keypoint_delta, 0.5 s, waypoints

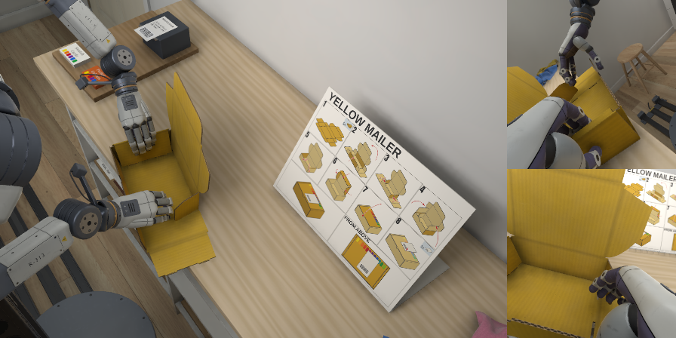R -255 992 710, -2 88 48, 95 -13 28, 78, tips 15 0 124, 21 93 125, 4 94 125, -13 93 122, -27 92 108. L -310 1005 918, 9 97 -24, -35 25 90, 14, tips 16 -41 120, 20 -70 125, 4 -70 124, -13 -70 121, -27 -71 109. Base. Camera 1907, 0 77 64, 100 0 0

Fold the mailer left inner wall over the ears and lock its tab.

R510499504505499501496501498t501501500i500500500r500500500l499504498 L500503499505496487495503512t503477489i500522493m501507498r501505499l500500500 B500500500
